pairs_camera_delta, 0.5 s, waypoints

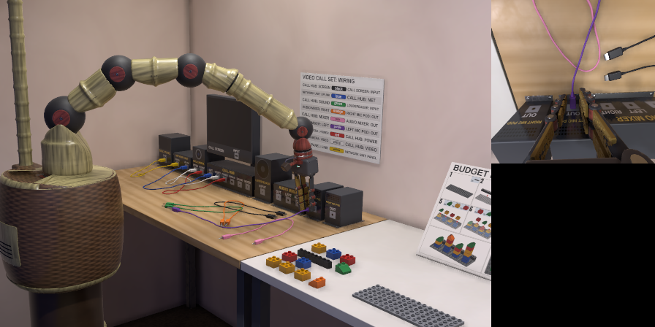R 217 145 2125, 11 94 31, -62 -18 77, 27. Base. Camera 1451, 0 -98 -21

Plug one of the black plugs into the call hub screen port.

position x=-36 y=-58 z=-14 rotation rx=+0.0 ry=+13.3 rz=+2.3 grip=+3 | base forward=+0 left=+0 turn_left=+0.0
